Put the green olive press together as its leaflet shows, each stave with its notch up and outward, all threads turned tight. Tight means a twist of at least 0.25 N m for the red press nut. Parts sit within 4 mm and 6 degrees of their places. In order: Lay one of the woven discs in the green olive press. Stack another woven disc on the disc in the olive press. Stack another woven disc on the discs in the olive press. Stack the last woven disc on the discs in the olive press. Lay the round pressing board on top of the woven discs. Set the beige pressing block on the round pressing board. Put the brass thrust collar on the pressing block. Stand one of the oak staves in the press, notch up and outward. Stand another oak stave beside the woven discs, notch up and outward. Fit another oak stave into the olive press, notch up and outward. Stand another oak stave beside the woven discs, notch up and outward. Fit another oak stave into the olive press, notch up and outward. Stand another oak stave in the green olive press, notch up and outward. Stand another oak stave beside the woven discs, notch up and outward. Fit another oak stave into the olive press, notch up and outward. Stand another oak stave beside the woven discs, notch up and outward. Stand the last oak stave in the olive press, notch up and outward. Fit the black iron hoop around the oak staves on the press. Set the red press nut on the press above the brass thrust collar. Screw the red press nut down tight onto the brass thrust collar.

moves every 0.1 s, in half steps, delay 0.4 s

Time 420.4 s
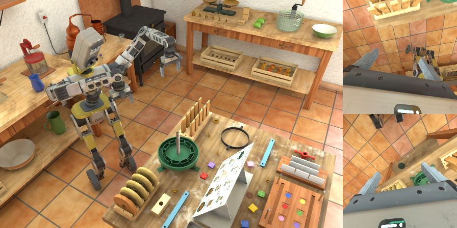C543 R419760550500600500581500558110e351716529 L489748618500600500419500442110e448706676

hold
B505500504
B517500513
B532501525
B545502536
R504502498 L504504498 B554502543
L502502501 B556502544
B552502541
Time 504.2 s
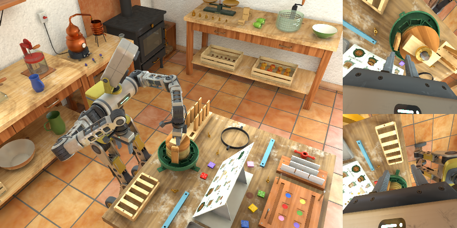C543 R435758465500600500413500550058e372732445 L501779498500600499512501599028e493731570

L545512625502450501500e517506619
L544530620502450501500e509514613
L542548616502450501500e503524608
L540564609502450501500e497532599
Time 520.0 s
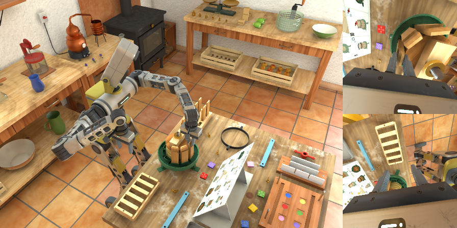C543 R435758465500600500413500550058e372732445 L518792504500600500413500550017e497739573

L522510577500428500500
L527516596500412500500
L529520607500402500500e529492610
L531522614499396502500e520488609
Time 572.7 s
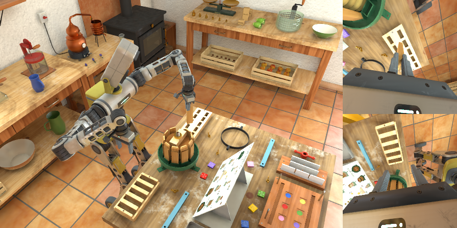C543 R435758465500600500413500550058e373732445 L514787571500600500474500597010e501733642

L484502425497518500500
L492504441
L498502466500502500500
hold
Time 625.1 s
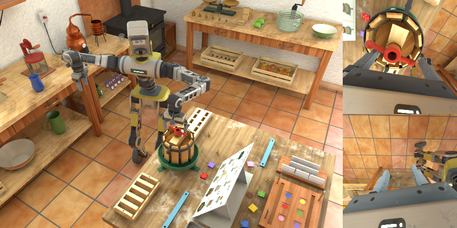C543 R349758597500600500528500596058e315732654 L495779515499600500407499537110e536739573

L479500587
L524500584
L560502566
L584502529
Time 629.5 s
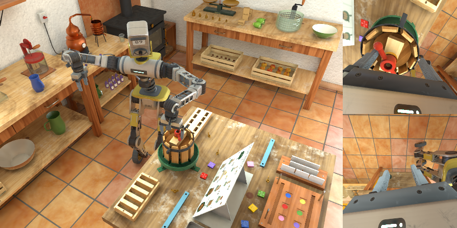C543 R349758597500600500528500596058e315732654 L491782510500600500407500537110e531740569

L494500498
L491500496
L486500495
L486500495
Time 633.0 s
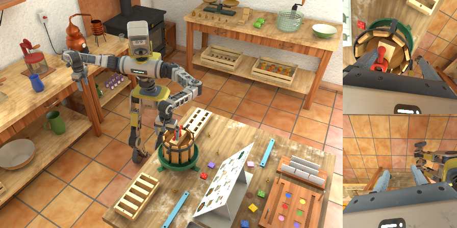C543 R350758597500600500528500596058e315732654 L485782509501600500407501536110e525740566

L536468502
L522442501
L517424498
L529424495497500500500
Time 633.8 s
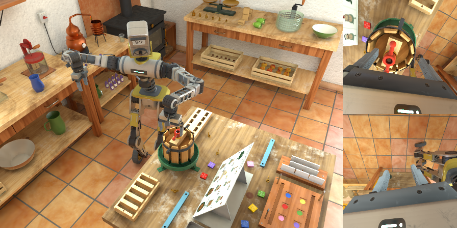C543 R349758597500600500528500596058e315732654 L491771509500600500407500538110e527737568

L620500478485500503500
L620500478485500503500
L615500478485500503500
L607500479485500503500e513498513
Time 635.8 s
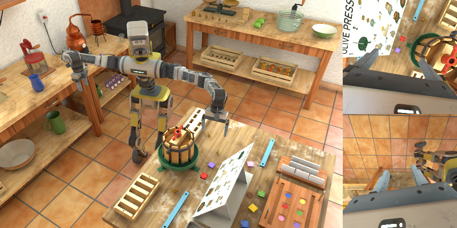C543 R349758597500600500528500596058e315732654 L547764497493597475408503538110e541736578

done
